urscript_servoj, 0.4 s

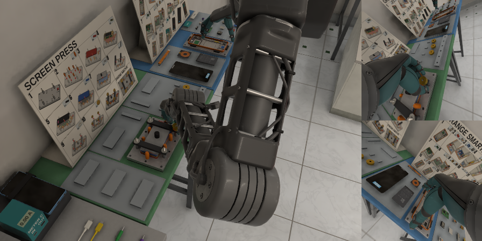R joints -67 -6 23 136 40 -39 -33, 158 -339 91, 0 0 -100, 100 0 0, 96, tips 15 -12 123, 21 106 124, 4 106 125, -13 107 122. L joints 0 61 -65 128 9 -35 23, 222 127 58, 0 0 -100, -56 83 0, 34, tips 16 -23 124, 24 -70 125, 6 -73 125, -10 -41 64. Torso joints 565. Base. Camera 83 781 801, 13 -67 -73, -98 -21 2
servoj([-1.1611, -0.1048, 0.4054, 2.3819, 0.7006, -0.6834, -0.5804]) # right
rq_move(0) # right
set_thumb([0.015, -0.012, 0.123]) # right
set_index([0.021, 0.106, 0.124]) # right
set_middle([0.004, 0.106, 0.125]) # right
set_ring([-0.013, 0.107, 0.122]) # right
servoj([-0.0049, 1.0719, -1.1365, 2.2382, 0.1487, -0.6138, 0.3929]) # left
rq_move(166) # left
set_thumb([0.016, -0.023, 0.124]) # left
set_index([0.024, -0.070, 0.125]) # left
set_middle([0.006, -0.073, 0.125]) # left
set_ring([-0.010, -0.041, 0.064]) # left
set_torso([0.565])
set_base([0.000, 0.000, 0.0000])

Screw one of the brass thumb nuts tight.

servoj([-1.1605, -0.1048, 0.4062, 2.3833, 0.7000, -0.6851, -0.5793]) # right
servoj([-0.3561, 0.8621, -0.9080, 2.2712, -0.3699, -0.9456, 0.9840]) # left
rq_move(173) # left
set_thumb([0.015, -0.024, 0.124]) # left
set_middle([0.006, -0.071, 0.125]) # left
set_ring([-0.010, -0.040, 0.066]) # left
set_base([0.000, 0.000, -0.0001])
